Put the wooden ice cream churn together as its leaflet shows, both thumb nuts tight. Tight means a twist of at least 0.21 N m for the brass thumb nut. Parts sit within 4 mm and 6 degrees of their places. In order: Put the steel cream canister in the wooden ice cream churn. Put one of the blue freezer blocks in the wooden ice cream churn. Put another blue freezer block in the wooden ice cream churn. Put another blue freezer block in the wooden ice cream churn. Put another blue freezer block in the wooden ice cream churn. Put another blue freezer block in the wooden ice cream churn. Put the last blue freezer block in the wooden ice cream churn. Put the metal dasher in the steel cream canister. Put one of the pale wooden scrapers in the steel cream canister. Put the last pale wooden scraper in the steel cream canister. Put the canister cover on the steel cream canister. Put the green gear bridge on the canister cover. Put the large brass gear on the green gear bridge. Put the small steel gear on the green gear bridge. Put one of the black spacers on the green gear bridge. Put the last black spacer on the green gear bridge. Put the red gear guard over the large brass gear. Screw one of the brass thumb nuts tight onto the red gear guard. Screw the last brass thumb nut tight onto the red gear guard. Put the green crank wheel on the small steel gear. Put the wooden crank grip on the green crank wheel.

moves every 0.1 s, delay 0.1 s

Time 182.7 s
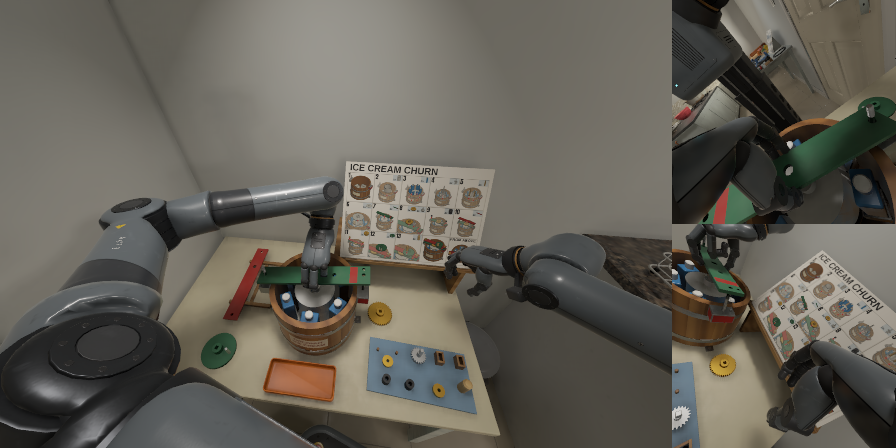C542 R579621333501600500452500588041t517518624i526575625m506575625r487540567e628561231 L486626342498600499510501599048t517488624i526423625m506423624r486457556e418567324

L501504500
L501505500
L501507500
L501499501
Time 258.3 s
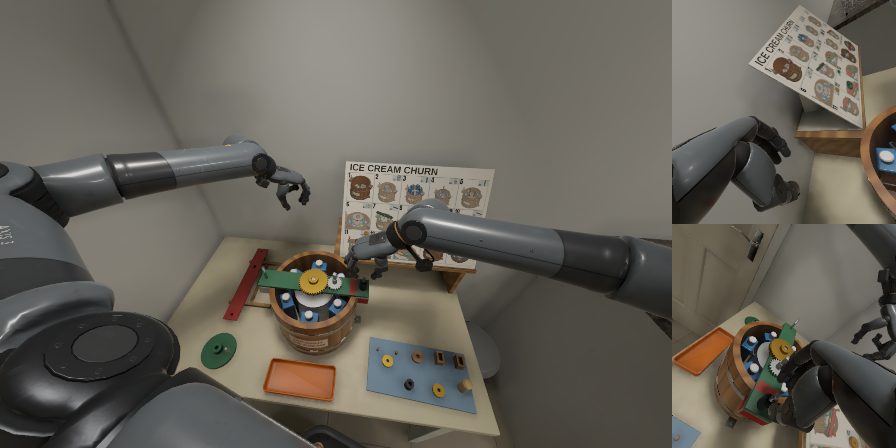C542 R521617338499600500402499520030t517524624i526570624m506570625r487540567e605547275 L471606391501600502418502443036t517479623i526427624m506427625r487460566e398542307

R529472499500509500500 L523500472499513500500
R545480498499512500500 L529500464499517501500
R556485498499514500500e525488465 L535501458499519501500
R560490498500515500500e523490463 L537502456499520500500
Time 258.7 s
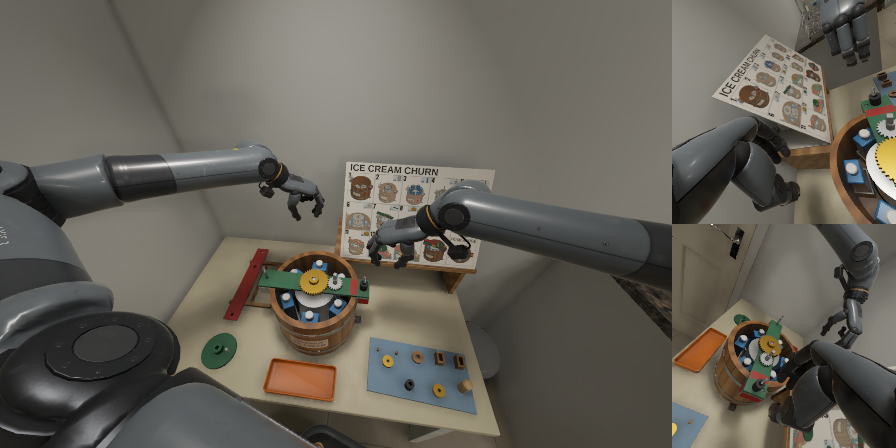C542 R539607338499600500407499537030t517524624i526570624m506570625r487540567e615540262 L483606376500600501406500465036t517480623i526427624m506427625r487460566e398542307

R560495498500515500500e520493463 L536502456499521500500
R559498498500515500500e516495466 L534504457499521500500
R559500498499515499500e513496468 L534505457499521500500
R561501498499515499500e510497471 L535506457499521500500
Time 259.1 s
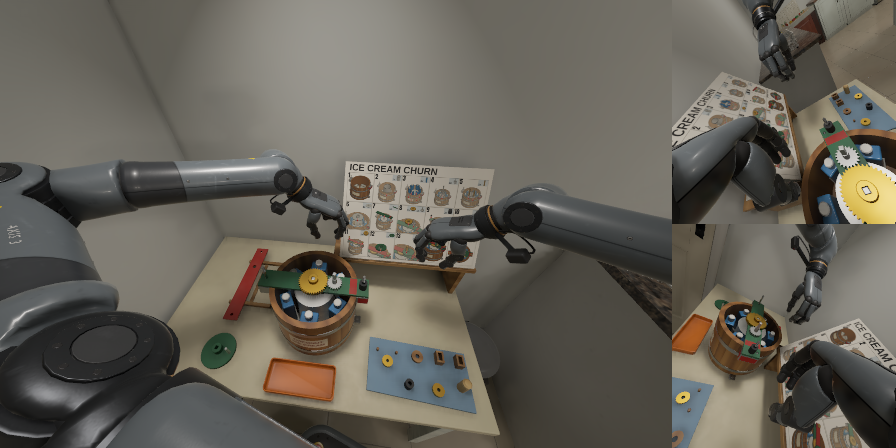C542 R565605337499600500418499557030t517524624i526570624m506570625r487540567e623538247 L499608357500600500400500496036t517480623i526427624m506427625r487460566e401545311

R561500499500515500500e508498473 L535508457499521500500
R561500498500515500500e506497475 L535510457499521500500
R561500498500515499500 L534511457499521500500
R560500498500515499500 L533513458499522500500e527517521
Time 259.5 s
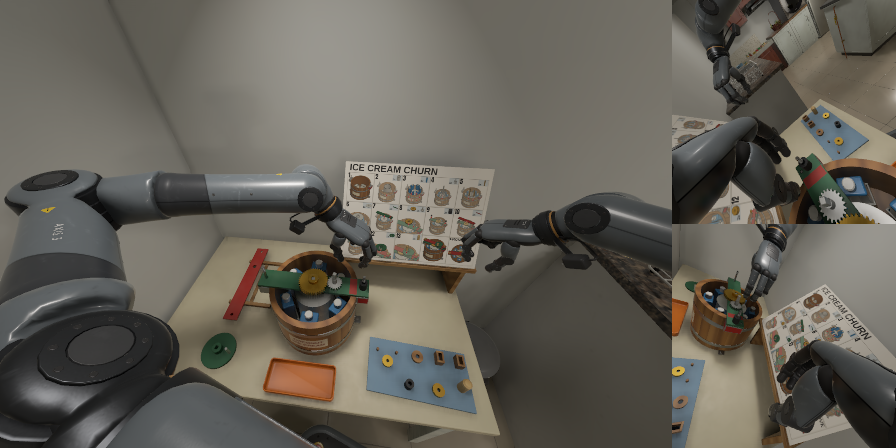C542 R592606337499600500434499575030t517524624i526570624m506570625r487540567e626537235 L514612338499600499404499529036t517480623i526427624m506427625r487460566e409553319

R557500498500514500500 L533515459499522500500
R552500499500513500500 L532518460499522500500
R542501499500510499500 L531520461499522499500
R526503499500506499500 L531523461499521499500
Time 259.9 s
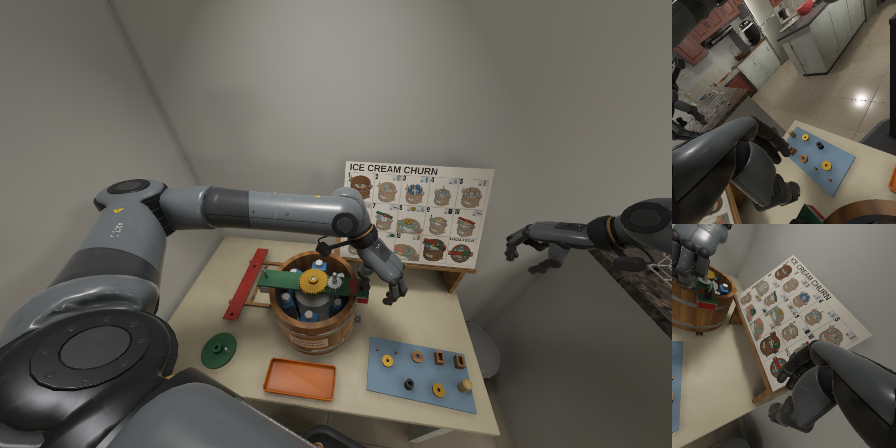C542 R615606336499600500449499586030t517524624i526570624m506570625r487540567e627538230 L529620320499600498420500559036t517480623i526427624m506427625r487460566e424562328

R513503499500503499500 L529527463499521500500
L527530464499522500500e545522508
R501500500500501500500 L526535467500521499500e545521504
L523540470500521499500
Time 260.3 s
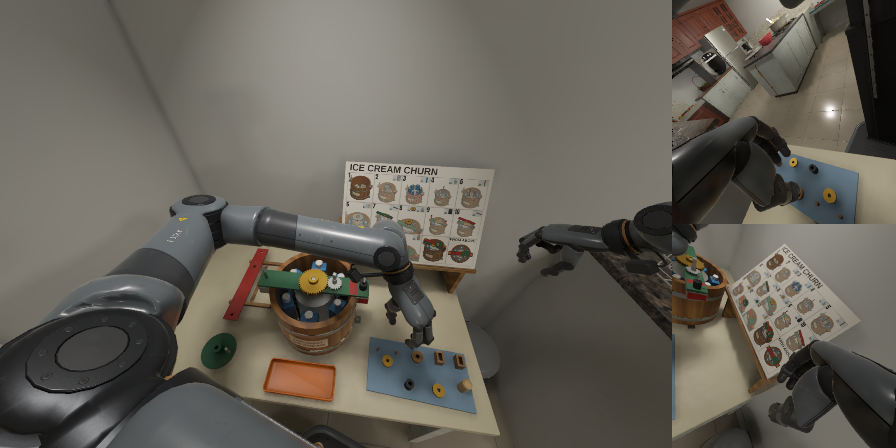C542 R618607336500600500452500588030t517524624i526570624m506570625r487540567e627538230 L542634304498600498443501582036t517480623i526427624m506427625r487460566e444573332

L520545474499520500500
L517549478500519500500
L512551483500517499500
L507552489500514499500
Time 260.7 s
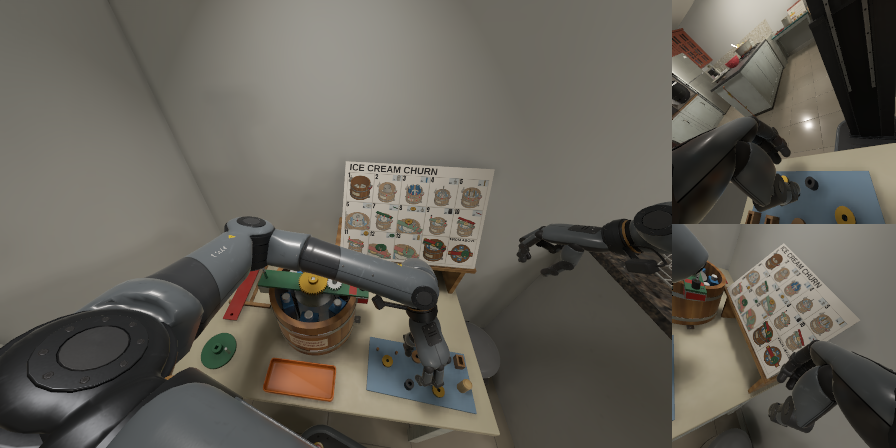C542 R618607336500600500452500588030t517524624i526570624m506570625r487540567e627538230 L549655295497600497470502595036t517480623i526427624m506427625r487460566e461585327

R499500500 L504544494500510499500
L501532497500506500500e514511491
L500518499500503500500
L500507500
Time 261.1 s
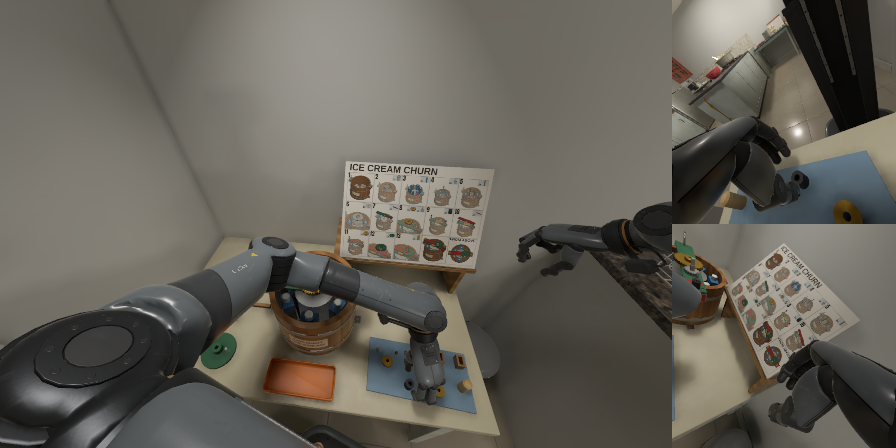C542 R618607336500600500452500588030t517524624i526570624m506570625r487540567e627538230 L550670293497600497481503598036t517480623i526427624m506427625r487460566e469591323

hold
hold
L500509500502500498500
L501518500503500496500
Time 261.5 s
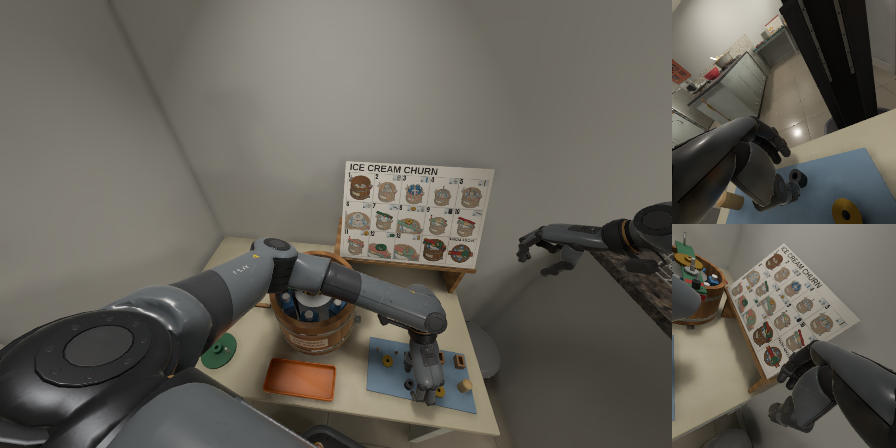C542 R618607336500600500452499588030t517524624i526570624m506570625r487540567e627538230 L551672293498600498481502598036t517480623i526427624m506427625r487460566e469592323

L501519500
L500515500t500497500i500502500m500503500
L500509500t500494500i500504500m500505500
Lm500505500
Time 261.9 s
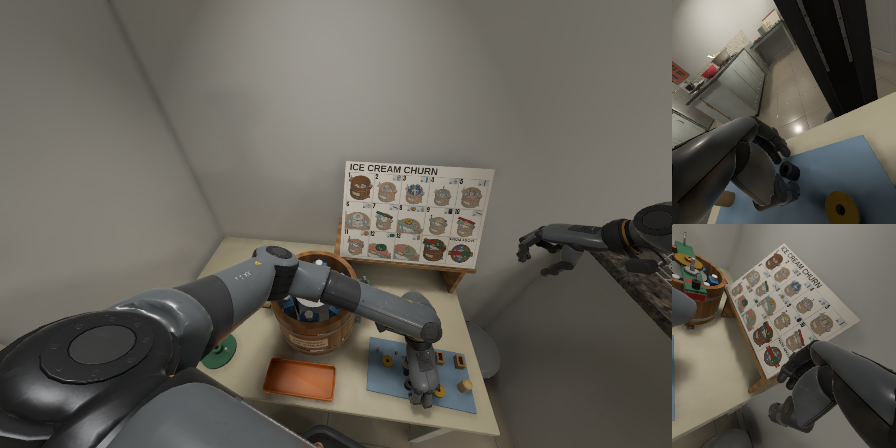C542 R618607336500600500452500588030t517524624i526570624m506570625r487540567e627538230 L551679293500600499481501598032t517477623i526429624m506429625r487460566e469595320

Lt500496500i500504500m500505500
Lt500496500i500504500m500505500
Lm500505500
Lt500497500i500504500m500505500
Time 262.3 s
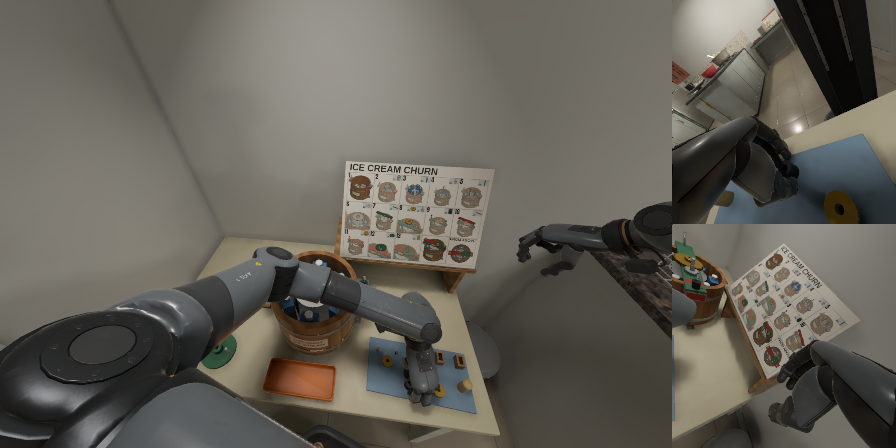C542 R618607336500600500452499588030t517524624i526570624m506570625r487540567e627538230 L551678293500600499481501598021t517472623i525433624m506435625r487460566e469595320

Lt500497500i500504500m500505500
Lt500496500m500505500
Lt500496500i500504500m500505500
Lt500501500i500499500m500506500
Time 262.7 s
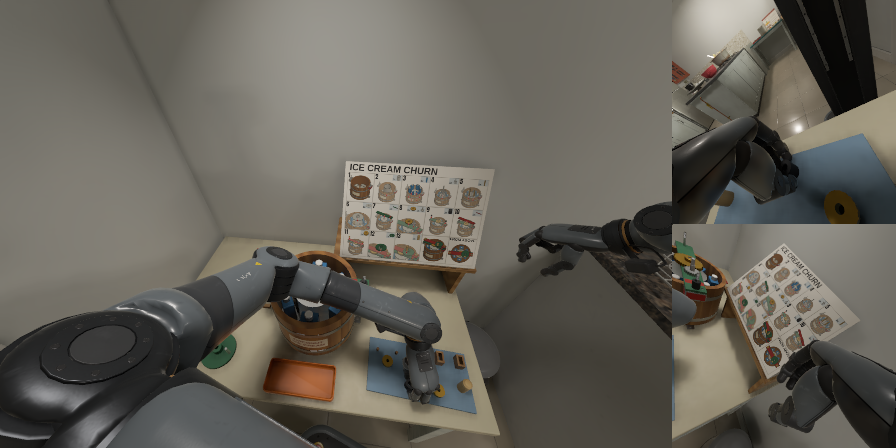C542 R618607336500600500452499588030t517524624i526570624m506570625r487540567e627538230 L551678293500600499481501598015t517470624i525437625m506440625r487460566e469595320

Lt501495499i500502500m500502499
Lt501488496i500504498m500504497r500500497
hold
Lt500491498i500504499m500503498r500500497
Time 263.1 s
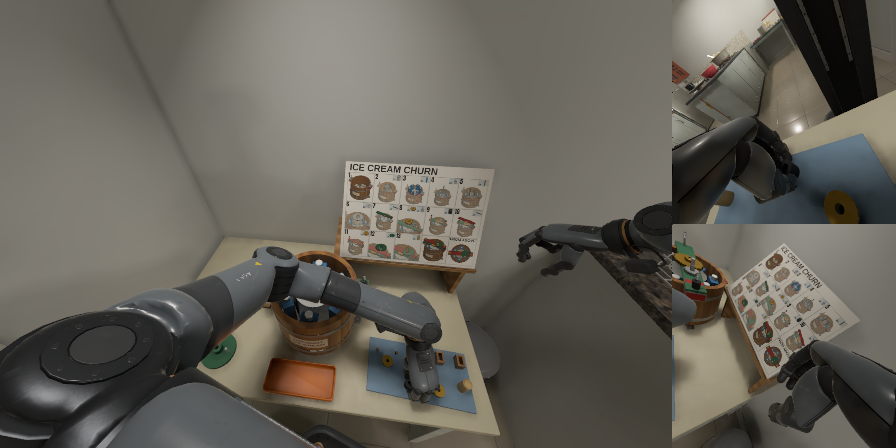C542 R618607336500600500452499588030t517524624i526570624m506570625r487540567e627538230 L551678293500600499481501598012t517468623i525436624m506442624r487460564e469595320

Lt501491498i500505499m500504498r500500497
L500499500r500500497
L500493500t501490497i499507498m500505498
L500486500t501489497r500500497
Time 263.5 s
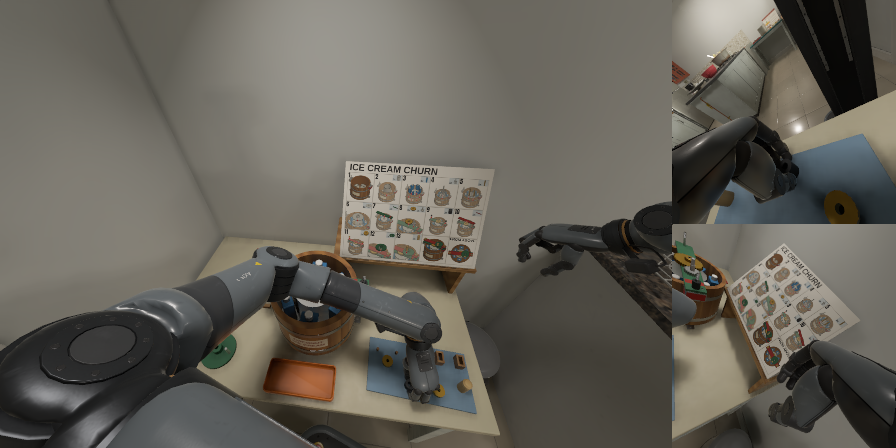C542 R618607336500600500452499588030t517524624i526570624m506570625r487540567e627538230 L551677293500600499481501598012t517468623i525436624m506441624r487460561e469594321

L499476500500499500500
L497465501m500506498r500499497e490483513
L493453504500498500500t501488497i499507498e485477516
L488445507499497500500t502487496i499508498r500499498e478474517
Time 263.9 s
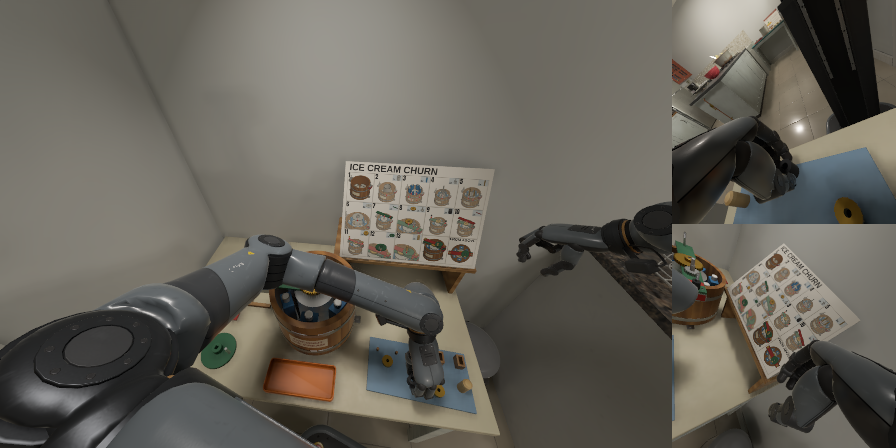C542 R618607336500600500452499588030t517524624i526570624m506570625r487540567e627538230 L550662294501600500479500598012t517468623i525437624m506442624r487459558e464587326

L480444510499496500500t502485496m500507497r500499499
L474446514500496501500r500499499
L467451519500496501500
L461456522499496500500i499509497
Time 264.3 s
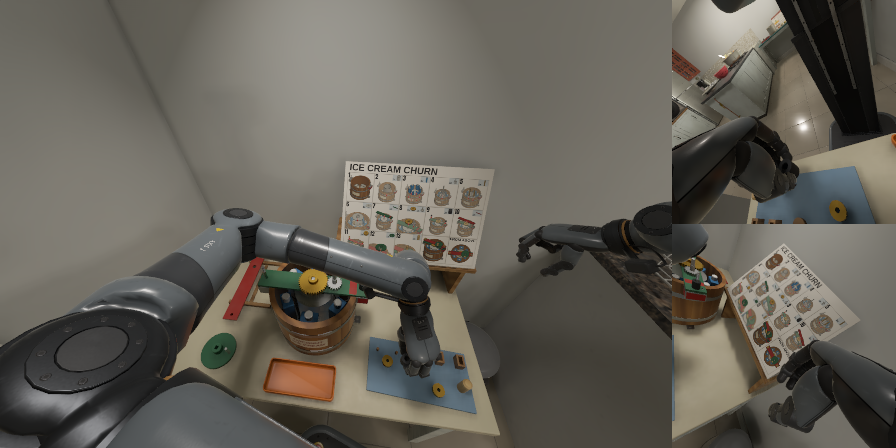C542 R618607336500600500452499588030t517524624i526570624m506570625r487540567e627538230 L536636301501600500472500596011t517467623i525437625m506442624r486458557e448575332

L456463524499495501500
L452469526499495501500e450473493
L449474528499495501500e449470488
L448478529499495501500
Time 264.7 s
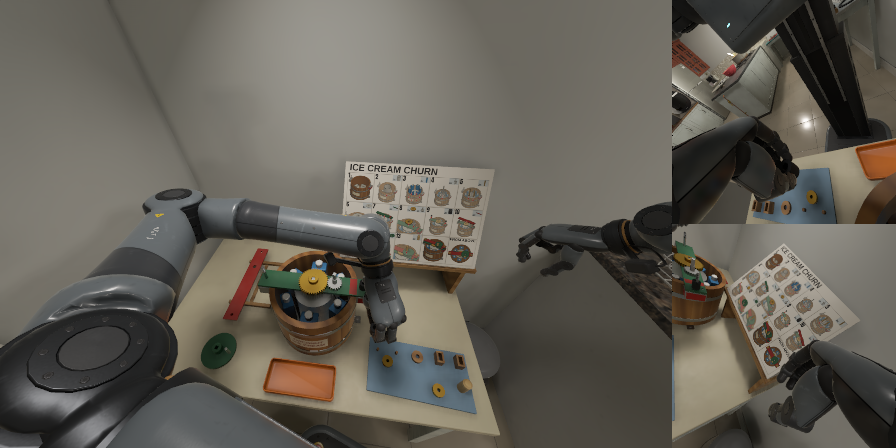C542 R618607336500600500452499588030t517524624i526570624m506570625r487540567e627538230 L518624311501600500466500594011t517468624i525437624m506442624r486458557e425563328

L447483529499496501500
L446487530500496501500
L445490530500495501500
L444492531499495501500
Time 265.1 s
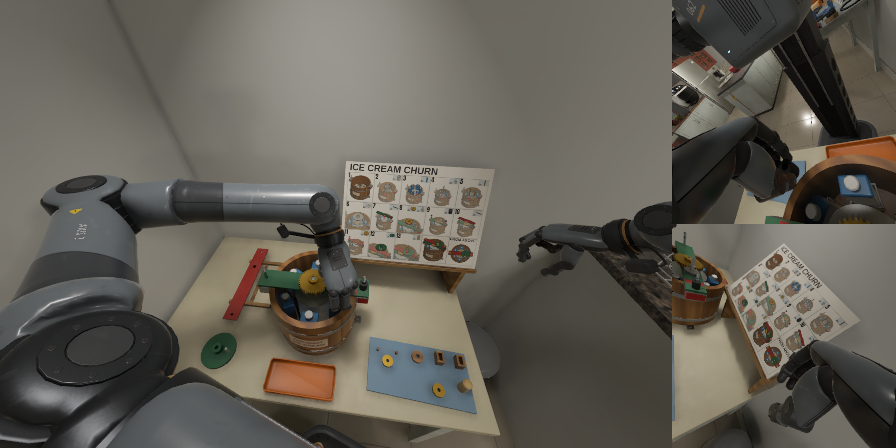C542 R618607336500600500452499588030t517524624i526570624m506570625r487540567e627538230 L494617323501600500459500591011t517468624i525437624m506442624r486458557e406552317

L444494531499495500500e475474473
L444496531500496500500e480477475
L444498532500496501500e485483479
L445500530499496501500e490485483
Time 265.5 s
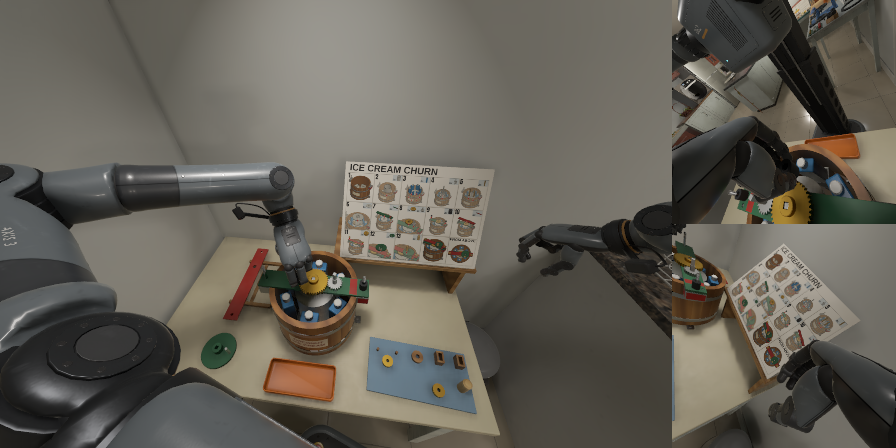C542 R618607336500600500452499588030t517524624i526570624m506570625r487540567e627538230 L470615337502600500453501588011t517468624i525437624m506442624r486458557e397542306

L452501526500496501500e493489487
L462500521500497501500
L476503513500498501500
L488505507
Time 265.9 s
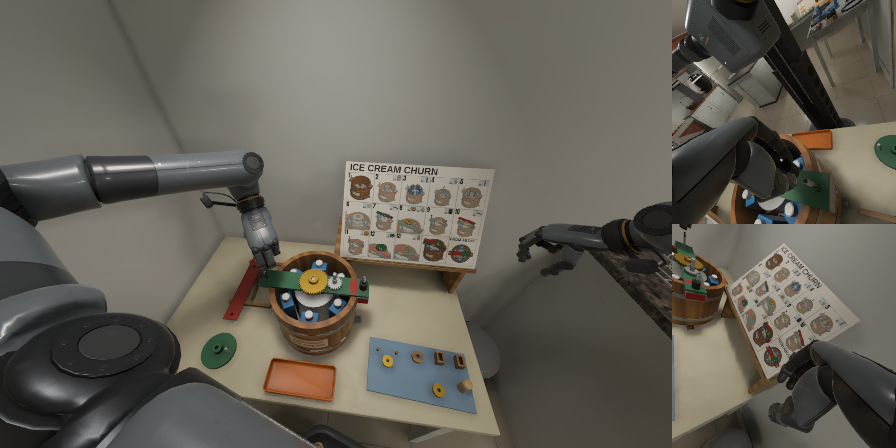C542 R618607336500600500452499588030t517524624i526570624m506570625r487540567e627538230 L453616346502600499449501586011t517468624i525437624m506442624r486458557e395539302

L496504503
hold
hold
hold
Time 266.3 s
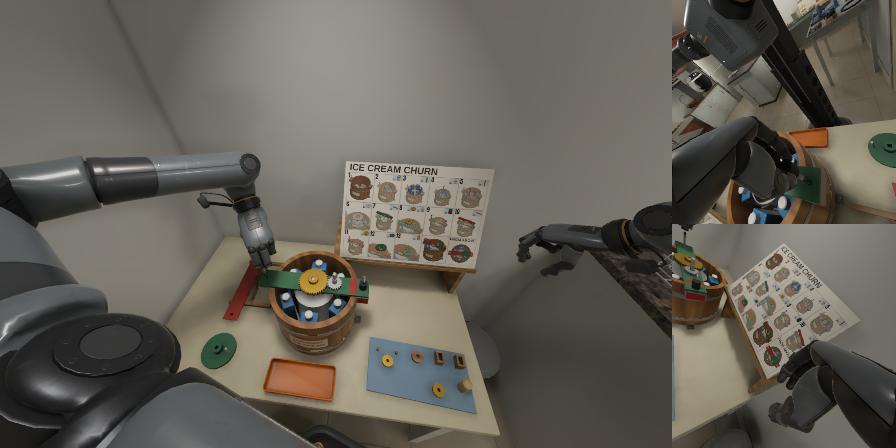C542 R618607336500600500452499588030t517524624i526570624m506570625r487540567e627538230 L452617346501600500449501586011t517468624i525437624m506442624r486458557e395540302

hold
L500500501499500502500
hold
L500501501
L500502500
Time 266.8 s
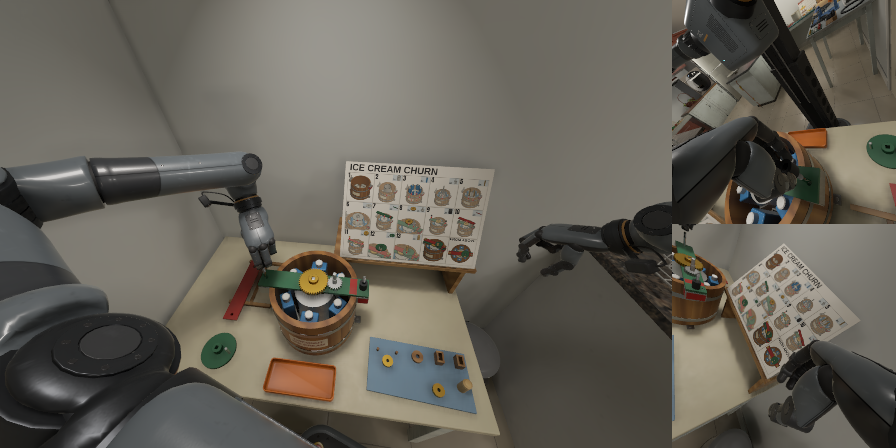C542 R618607336500600500452500588030t517524624i526570624m506570625r487540567e627538230 L452617347499600499449501586011t517468624i525437624m506442624r486458557e395540303

L500503500
L500505500
L500506499
L500506499t502485495m500506498
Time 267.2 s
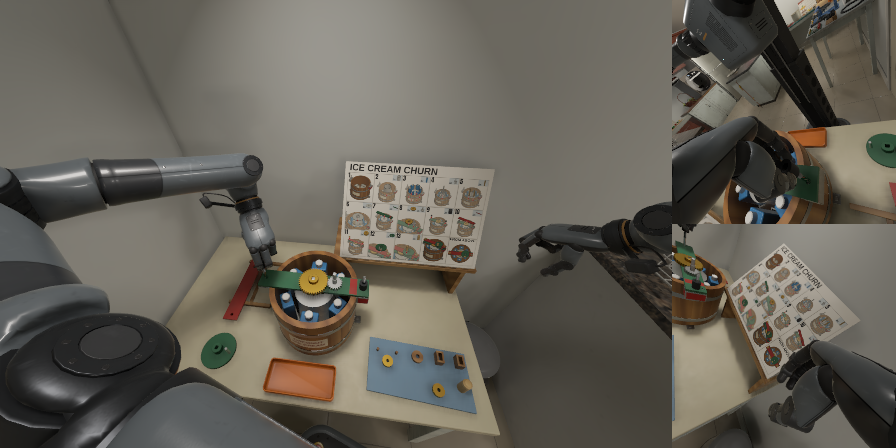C542 R618607336500600500452499588030t517524624i526570624m506570625r487540567e627538230 L452618347499600499449501586011t517468624i525437624m506442624r486458557e396541303

L500505500
L499505500
L500506500
L500506500
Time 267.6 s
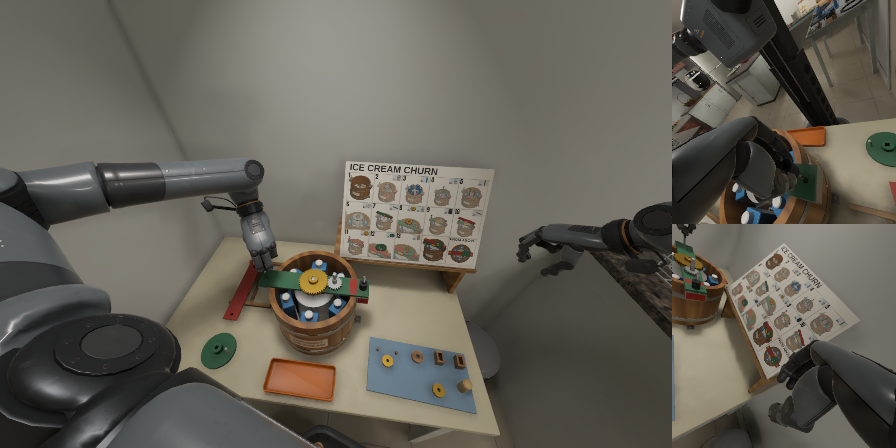C542 R618607336500600500452499588030t517524624i526570624m506570625r487540567e627538230 L451621347499600499449501586011t517468623i525437624m506442625r486458557e396542304

L500505500
L500505500
L500505500
L500505500
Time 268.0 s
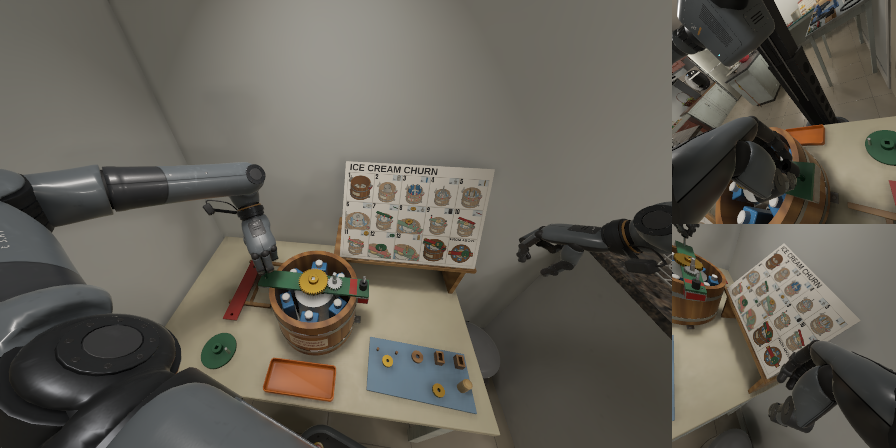C542 R618607336500600500452500588030t517524624i526570624m506570625r487540567e627538230 L452624347499600499449501586011t517468623i525437624m506442625r486458557e396543304

L500505500
L500506500
L500506500
L500505499
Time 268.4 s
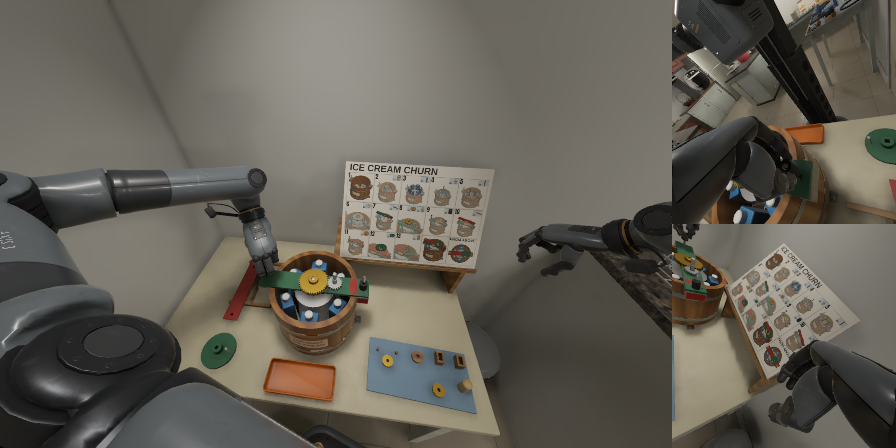C542 R618607336500600500452500588030t517524624i526570624m506570625r487540567e627538230 L452626347499600499449501586011t517468623i525437624m506442625r486458557e396544305

L500505499
L500505500
L500505500
L500506500
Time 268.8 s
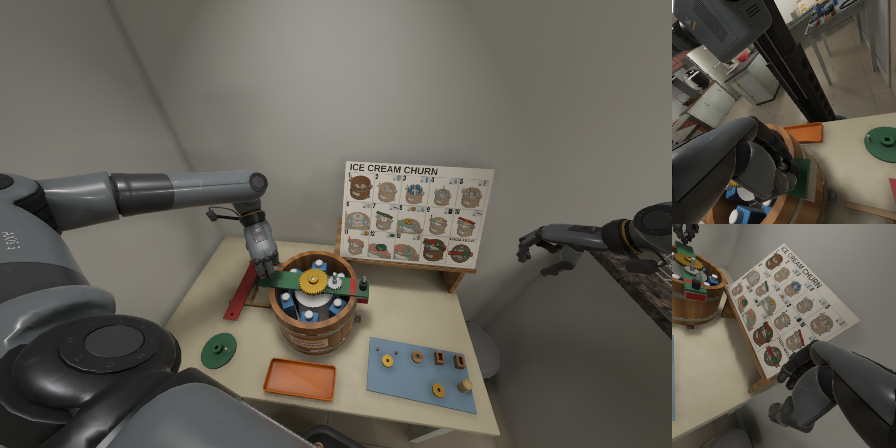C542 R618607336500600500452499588030t517524624i526570624m506570625r487540567e627538230 L452628347499600499449501586011t517468623i525437624m506442625r486458557e396545306

L500506500
L500505500
L499505500
L500504499
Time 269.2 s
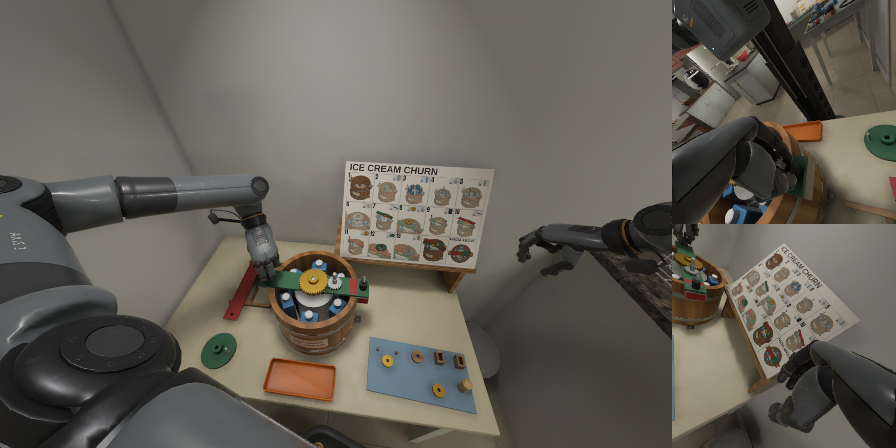C542 R618607336500600500452500588030t517524624i526570624m506570625r487540567e627538230 L452631347499600499449501586011t517468623i525437624m506442625r486458557e397547306

L500502499
hold
L500502500
hold
L500500500
hold
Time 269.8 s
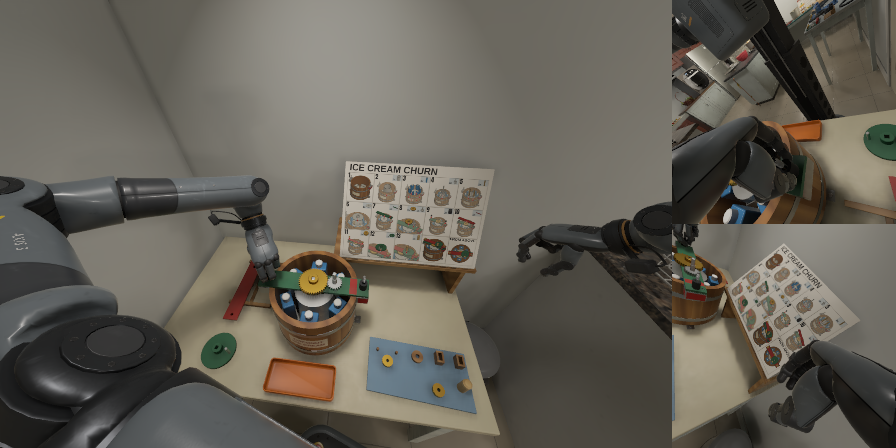C542 R618607336500600500452499588030t517524624i526570624m506570625r487540567e627538230 L452631347499600499449501586011t517468623i525437624m506442625r486458557e397547306

hold
hold
L500500500
hold
hold
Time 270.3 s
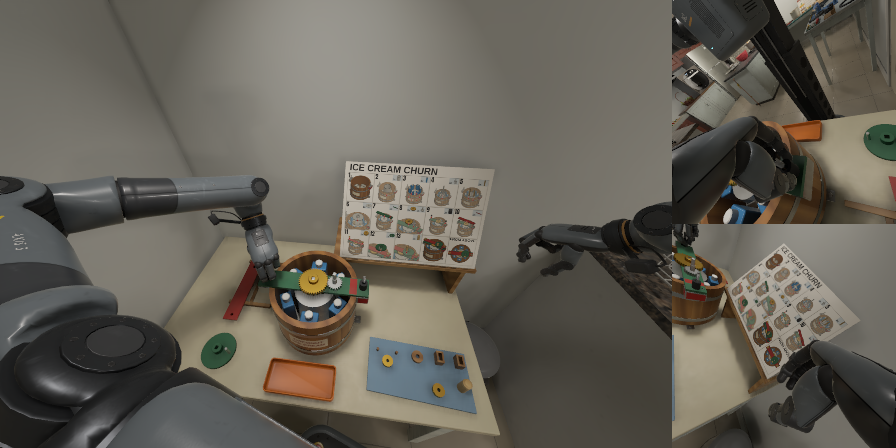C542 R618607336500600500452499588030t517524624i526570624m506570625r487540567e627538230 L452631347499600499449501586011t517468623i525437624m506442625r486458557e397547306

hold
Lt502490497i500506498m500504498
L500501500t500497499i500502499m500501499
L500502500t500501500i500499500m500499500
Lt500501500i500499500m500498500
L500502500t500502500i500498500m500498500
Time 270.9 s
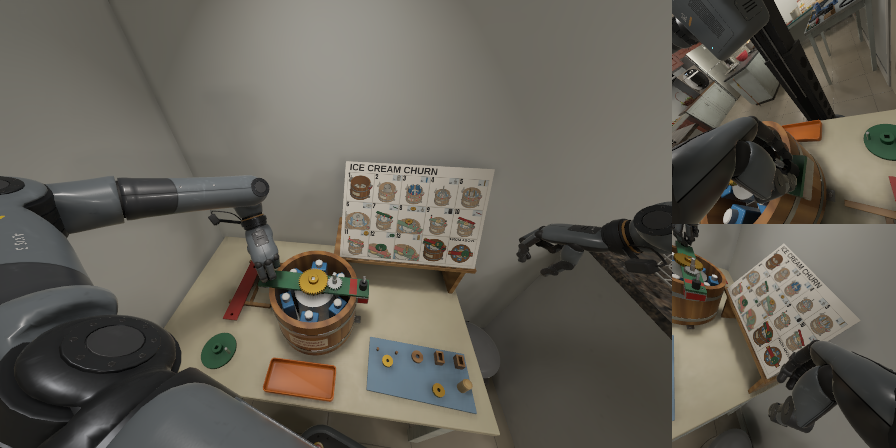C542 R618607336500600500452499588030t517524624i526570624m506570625r487540567e627538230 L452631347499600499449501586014t517469623i525436624m506441625r486458557e397547306

Lt500502500i500497500m500497500
Lt500506500i501493500m500492500r500501502
Lt500506500m500490500r500501505
Li500497500r500502506
